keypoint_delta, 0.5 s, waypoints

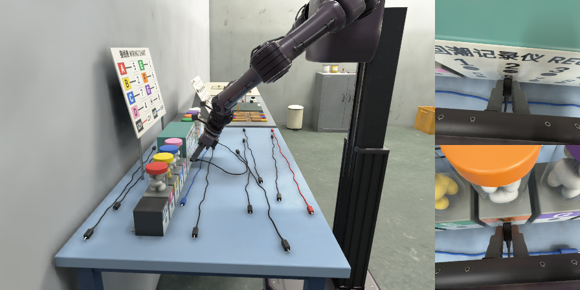R -77 421 1399, -54 84 3, 6 0 100, 13. L -94 416 1110, -54 84 4, 6 0 100, 13. Base. Camera 462, 0 31 95, 100 0 0

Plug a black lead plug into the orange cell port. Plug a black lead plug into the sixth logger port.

R503498500499499488500500512 L503498500502501513500501487 B499500500
